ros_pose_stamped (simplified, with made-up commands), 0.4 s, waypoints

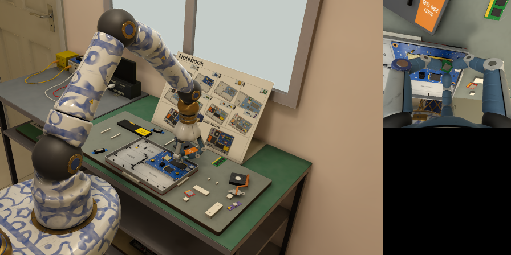R 517 -31 59, 1 0 -100, -36 -93 -1, 23, tips 0 -19 132, 17 9 133, -18 10 132. Base. Camera -360 -677 812, 70 50 -50, 61 -79 7
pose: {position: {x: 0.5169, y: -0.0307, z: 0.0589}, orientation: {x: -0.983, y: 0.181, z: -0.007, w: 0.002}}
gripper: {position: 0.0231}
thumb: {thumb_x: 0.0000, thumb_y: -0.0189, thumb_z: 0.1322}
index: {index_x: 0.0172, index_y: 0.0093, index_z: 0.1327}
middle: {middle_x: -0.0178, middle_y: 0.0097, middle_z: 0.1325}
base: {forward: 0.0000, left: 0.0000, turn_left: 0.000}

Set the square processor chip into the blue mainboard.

pose: {position: {x: 0.5071, y: 0.0346, z: 0.0438}, orientation: {x: -1.000, y: 0.007, z: -0.007, w: 0.001}}
gripper: {position: 0.0080}
thumb: {thumb_x: 0.0000, thumb_y: -0.0162, thumb_z: 0.1309}
index: {index_x: 0.0121, index_y: 0.0070, index_z: 0.1295}
middle: {middle_x: -0.0129, middle_y: 0.0072, middle_z: 0.1293}
